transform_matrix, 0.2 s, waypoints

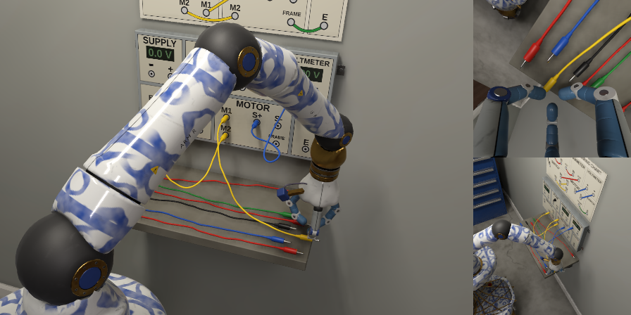R 545 -250 850, 7 7 -100, 98 18 8, 22, tips 0 -19 132, 16 10 132, -16 10 133. Base. Camera -290 -312 1456, 85 25 -47, 30 -95 5
matrix: -0.189 0.980 0.067 0.545 0.980 0.185 0.068 -0.250 0.054 0.079 -0.995 0.850; gripper: 0.022; thumb: 0.000 -0.019 0.132; index: 0.016 0.010 0.132; middle: -0.016 0.010 0.133
base: 0.000 0.000 0.000

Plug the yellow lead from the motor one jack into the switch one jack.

matrix: -0.200 0.979 0.049 0.545 0.978 0.197 0.067 -0.232 0.056 0.061 -0.997 0.835; gripper: 0.023; thumb: 0.000 -0.020 0.132; index: 0.017 0.010 0.132; middle: -0.016 0.009 0.132
